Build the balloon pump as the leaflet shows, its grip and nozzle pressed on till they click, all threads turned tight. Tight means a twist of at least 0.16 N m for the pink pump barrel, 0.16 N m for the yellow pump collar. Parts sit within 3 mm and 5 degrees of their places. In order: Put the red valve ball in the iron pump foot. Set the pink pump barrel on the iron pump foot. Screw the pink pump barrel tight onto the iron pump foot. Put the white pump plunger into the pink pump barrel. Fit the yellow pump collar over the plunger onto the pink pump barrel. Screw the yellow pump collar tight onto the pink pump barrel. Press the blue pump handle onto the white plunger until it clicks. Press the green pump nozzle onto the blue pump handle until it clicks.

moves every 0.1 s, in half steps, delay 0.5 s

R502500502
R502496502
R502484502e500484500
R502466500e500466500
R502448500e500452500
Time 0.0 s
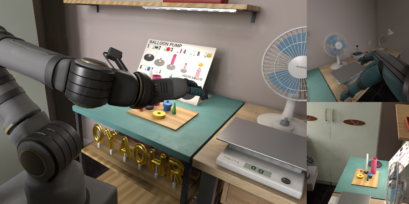C522 R515542367531555578594473480080t513490603i518589604m503590605e406522367

R502440500e500448500
R502440502e500448500
R502444502e500448500
R502448502e500448500
R502448502e500448500
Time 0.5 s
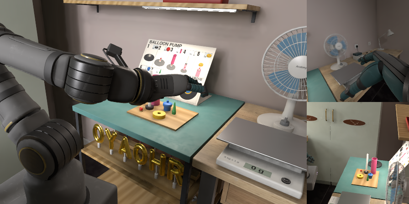C522 R515540367531555578594473481080t513490603i518589604m503590605e406520367

R502448502e500448500
R502456502e500448500
R504470502e500454498
hold
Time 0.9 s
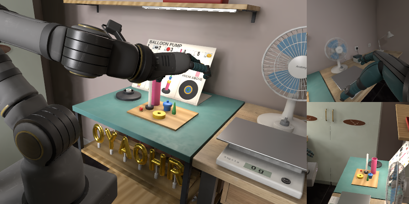C522 R515529367531555578594473480080t513490603i518589604m503590605e406511367

hold
R502498500
hold
hold
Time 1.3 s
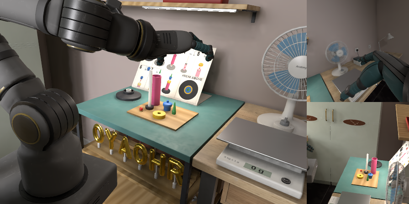C522 R515520367531555578594473481080t513490603i518589604m503590605e406502367

hold
R502500502 B501502499
B503508497
B507517495
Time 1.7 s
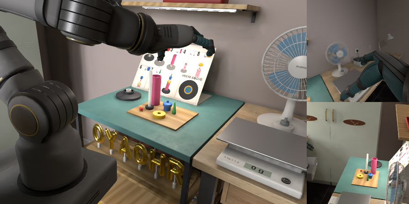C522 R515519367531555578594473480080t513490603i518589604m503590605e406498367

B511526491
B515535488
B519543485
B522550483
B524556481
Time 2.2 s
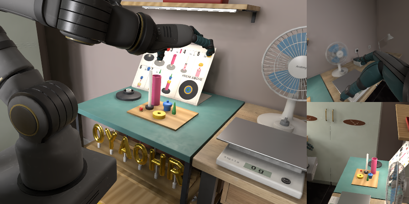C522 R515518367532555578594474480080t513490603i518589604m503590605e405498368

B526560480
B527563479
B528564478
B528564478
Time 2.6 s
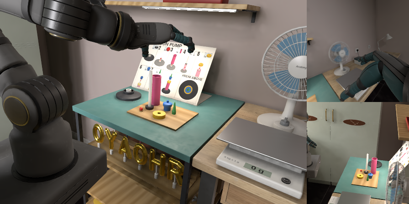C522 R505519376534555577594474477080t513490603i518589604m503590605e395498380

B528563478
B526560479
B524555481
B521549483
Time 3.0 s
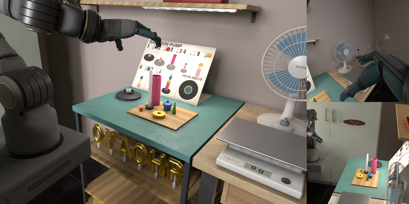C522 R488518392539555574592473472080t513490603i518589604m503590605e379498402

B519543485
B515535488
B511526491
B507517494
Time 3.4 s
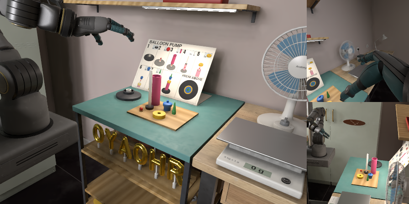C522 R472518410543555572590473466080t513490603i518589604m503590605e363498428

hold
hold
hold
hold
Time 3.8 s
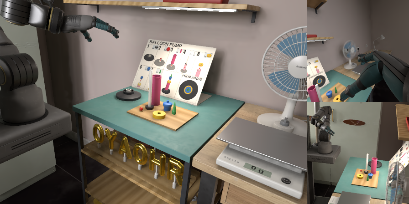C522 R461518424547555570588473462080t513490603i518589604m503590605e354498446

hold
hold
hold
R520504513494502508500
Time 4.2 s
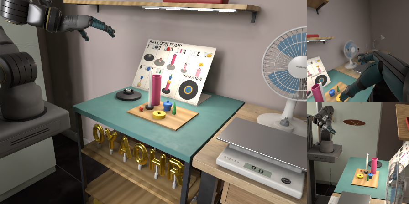C522 R459518427547555569588473461080t513490603i518589604m503590605e351498450

R539512528487504516500
R566524547479508521500
R582536563475512525500
R587548574475518525500e541482518
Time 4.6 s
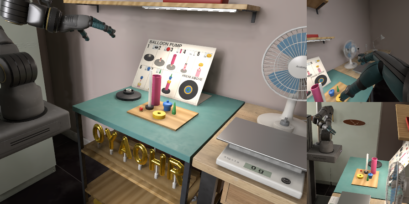C522 R459518427547555569588473461080t513490603i518589604m503590605e351498450

R585558579479524521500e545486528
R573568577485528517500
R563572575492532512500
R549578570500532508500
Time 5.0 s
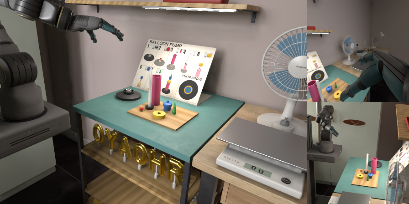C522 R466521432544564563589478460080t513490603i518589604m503590605e354497450

R539584566504532504500
R530590563508532502500
R522596559508532500500
R510608556510530498500
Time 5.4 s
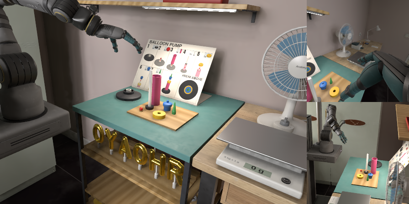C522 R480532444542577548585485450080t513490603i518589604m503590605e361494454

R500616552512526498500
R492618542514520499500
R487612533512514498500e561468480
R483602525510508498500e578452459
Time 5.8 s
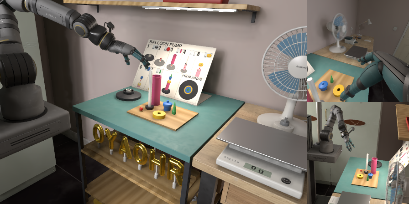C522 R487547456549577541574488434080t513490603i518589604m503590605e368495462

R481594523510506498500
R483588523510502498500
R487586524510502498500
R495574522508502500500
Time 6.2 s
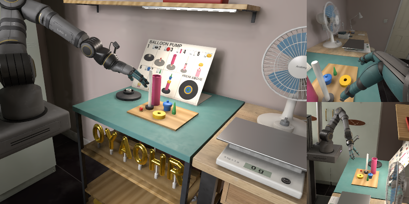C522 R487567464556573538563492423080t513490603i518589604m503590605e373501472

R503560520508502502500
R505536514504502504500e515526531
R504518506e503514516
Re496506506
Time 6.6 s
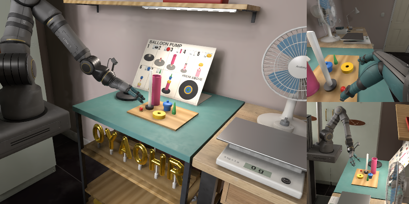C522 R484583468559570540560496420080t513490603i518589604m503590605e386495468

hold
hold
hold
Ri499500500m500494500
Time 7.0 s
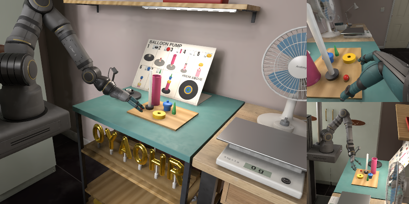C522 R484593471559569542559500419080t513490603i518589604m503590605e393500475

Ri497500500m500472495
Ri496500500m501453477
Ri496500500m502456463
Rm503475466
hold
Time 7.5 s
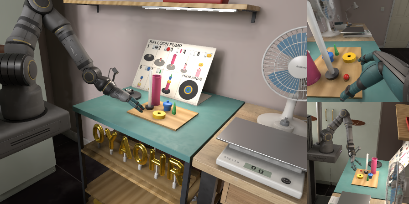C522 R484593471559569542558500419080t513490603i518589604m503589605e392501475

Rm500498493
Rm500500495
Rt500502501i500497501
R504502502t500508501i500492501
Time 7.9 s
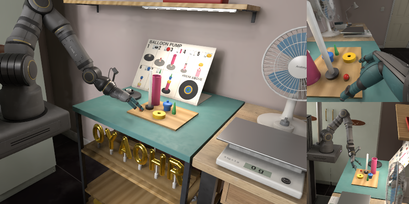C522 R484593471559569542558500419062t513490603i514589604m505540578e392501475

R508506502t500512501i500488501e499512514
R510508504t500512501i500490500e499516518
R510508504i500494499e499518518
R510508506t500506499i500494499e501514514
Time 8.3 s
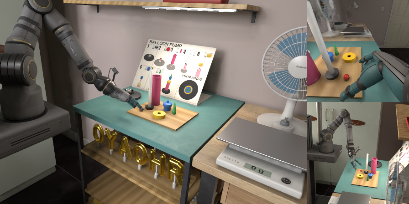C522 R484593471559569542558500419060t513489603i513588604m505537564e392501475

R510506506t500503498i500490499e504512512
R510508504t500507499i500489500e504512512
R512508504t500510500i500495500e504514512
R512508504t500511500i500496500e501516514
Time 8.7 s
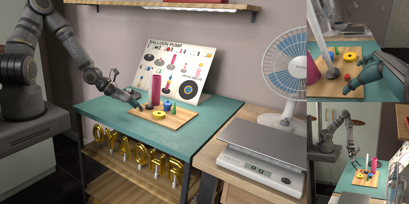C522 R485594472559569542558500419041t513502606i513574606m505537562e392502477

R512508506t500512499i501487498m500500499e499516514
R510508504t500499500i500498500m500499500e502514512
R510508504t500501500
R508508504m500500501
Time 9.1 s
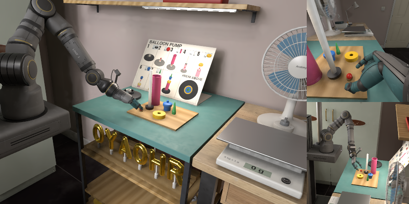C522 R487596473559569542559500419030t513508605i513564605m505537562e393505479

R508510506
R506510504
R504512502e504514510
R502512500e500514512
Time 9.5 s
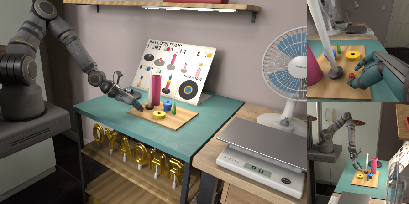C522 R488597474559569542559500419017t513517604i513558605m505537562e393508482

R502514500e500516512
R500500500t499500500e500500500
Ri499500500
hold
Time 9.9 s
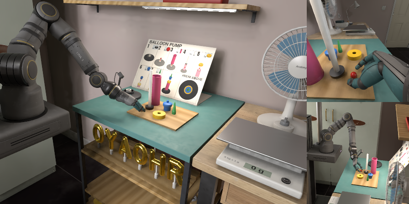C522 R490599475559569542559500419019t513517605i513561605m505537563e394510483

R502500500
Rt498500500
hold
Rt499501500i500499500
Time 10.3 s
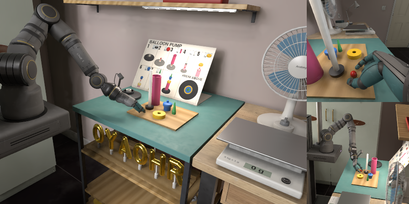C522 R489600475559569542559500419019t514518605i513561605m505537563e394511485

Rt499505500i500495500
R500498500
R502496500t500505500i500495500
R502496500t500505500i500495500
Rt500504500i500495500
Rt500504500i500494500
Rt499500500i501494500
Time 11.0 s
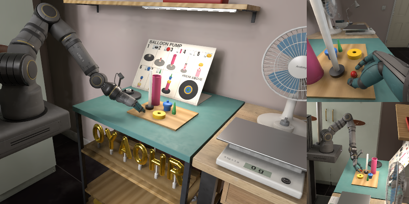C522 R490600475559569542559500419016t513519605i513559605m505537563e394511484

Rt500499500i501494500
Rt500503499i500497499
Rt501509498i501495498m500500498
Rt501511498i501495498m500500497
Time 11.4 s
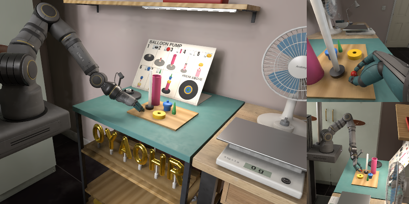C522 R490599475558569542559500419008t513524605i513553606m505537563e394511484

Rt501510498i501494498
Rt501508498i501493498m500500497
Rm500500497
hold
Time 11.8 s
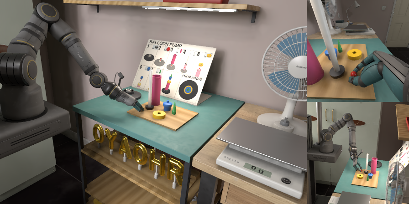C522 R490599475559569542559500419007t513524605i513549606m505537563e394511484

hold
R500478506500496500500m500500497
R495456514502490498500
R483444537504482494500
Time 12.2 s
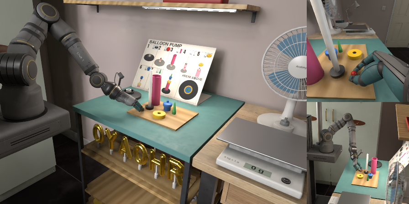C522 R490599475559569542559500419005t513526605i513550606m505537559e394511484

R468448561506476492500
R459464584508472490500
R458478596508468492500
R462488603506464494500
R466488607504462498500
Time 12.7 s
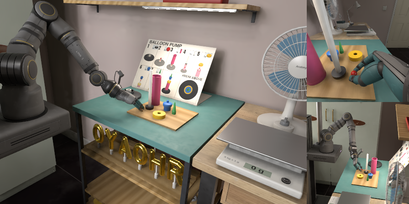C522 R490597476558569543560500420005t513526605i513550606m506537556e392508482

R470484607500462500500
R470480605498464504500
R472484597494470504500
R475490585494476504500
